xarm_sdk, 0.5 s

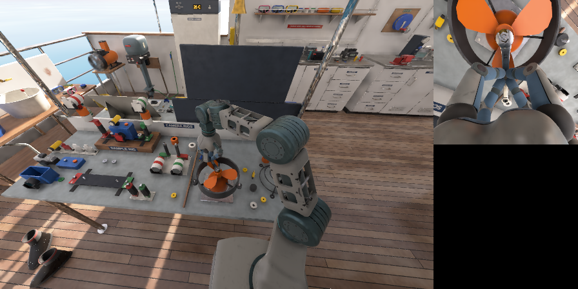R 477 284 180, 0 0 -100, 12 99 0, 8, tips 0 -14 155, 14 0 155, 0 13 155, -14 0 155. Base. Head 9 45. Camera 21 176 737, 70 11 -71, 16 -99 0
arm.set_servo_cartesian([476.7, 284.0, 180.4, -179.8, -0.2, 173.0])
arm.set_gripper_position(44)
arm.move_thumb(0.0, -14.3, 154.9)
arm.move_index(13.6, 0.0, 154.9)
arm.move_middle(0.0, 13.1, 154.5)
arm.move_ring(-14.2, 0.0, 154.8)
base.move(0.0, 0.0, 0.0)
head.move(9.3, 45.0)

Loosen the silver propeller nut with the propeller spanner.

arm.set_servo_cartesian([404.5, 311.9, 181.0, -179.9, -0.1, 230.7])
arm.set_gripper_position(0)
arm.move_thumb(0.0, -0.9, 147.4)
arm.move_index(-8.3, 0.0, 141.4)
arm.move_middle(0.0, -7.8, 141.0)
arm.move_ring(7.4, 0.0, 141.2)
base.move(-0.1, 0.0, 0.0)
